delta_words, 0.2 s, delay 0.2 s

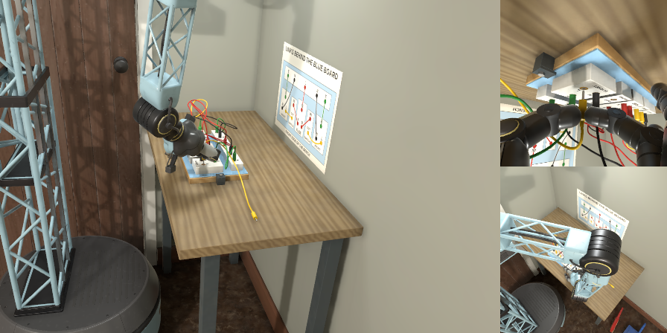R -98 536 1138, 35 65 67, -89 1 46, 3, tips 0 -15 159, 30 94 176, 0 11 161, -30 101 174. Camera 616, 4 44 90, 100 -8 0

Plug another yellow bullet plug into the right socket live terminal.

R down 4 tipaway 0 close 3t500509495i500500500m500487492r500500500
